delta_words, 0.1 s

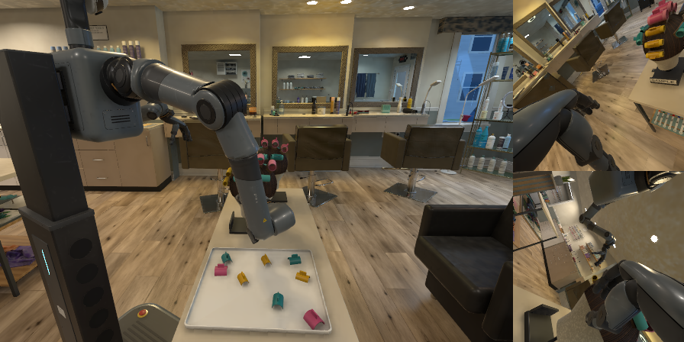R -37 388 812, -11 57 81, -64 -67 39, 33, tips 17 22 124, 26 71 125, 6 71 124, -13 40 67. L -394 235 1266, 0 100 0, -51 0 -86, 96, tips 17 13 122, 29 -106 123, 6 -107 125, -18 -107 121. Base. Camera 568, 0 30 95, 100 1 0

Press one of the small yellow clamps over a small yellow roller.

R right 16 down 17 near 2 tipnear 6 ccw 7 tipright 2t500499500i500500500m500500500r500500500 L right 0 B500500500
